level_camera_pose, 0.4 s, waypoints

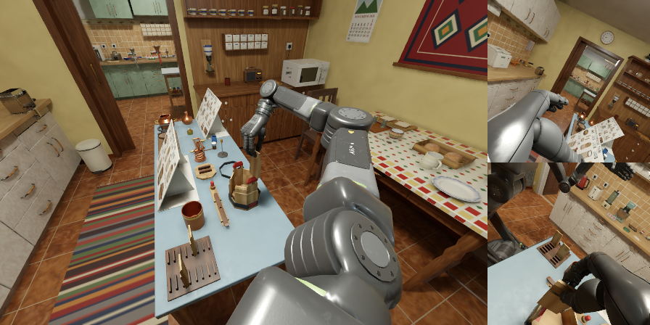R 44 377 560, 5 99 -14, -76 -5 -65, 3, tips 15 39 125, 24 57 125, 6 57 126, -10 42 56, -22 42 51. L -420 161 194, 37 28 89, 86 26 -44, 96, tips 15 12 123, 21 -106 124, 4 -106 125, -13 -107 122, -28 -104 102. Base. Head -55 37. Camera 688, 0 60 80, 100 0 0
R511594390505599486424495435003t500500500i500500500m500500500r500500500l500500500 L395540299537528589586526456096t500500500i500500500m500500500r500500500l500500500 B500500500 E500500

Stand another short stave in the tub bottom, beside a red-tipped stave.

R520597396500599485408495462000t502514495i499494498m499492497r500499501l501499501 L395540298537529589586526456096 B500501500
